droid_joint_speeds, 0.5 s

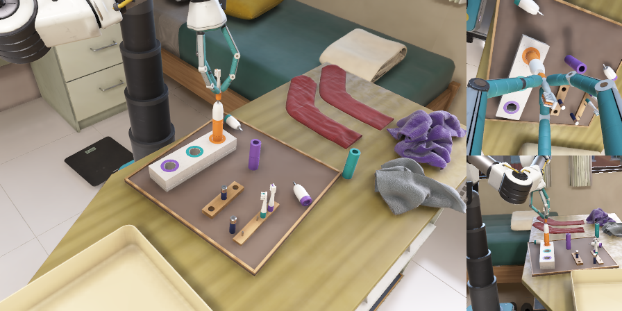R joints 53 34 -70 123 -128 100 -96, 383 -29 203, 21 4 -98, 97 -11 20, 6, tips 0 -9 198, 8 5 198, -7 5 199. Torso joints 533. Camera 961 -552 690, -52 53 -67, 69 73 4

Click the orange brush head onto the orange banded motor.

[-0.05, 0.01, -0.05, -0.04, -0.07, -0.08, -0.03, 1.00, 0.000, 0.000, 0.000, 0.000, 0.000, 0.000, 0.000, 0.000, 0.000, 0.000]
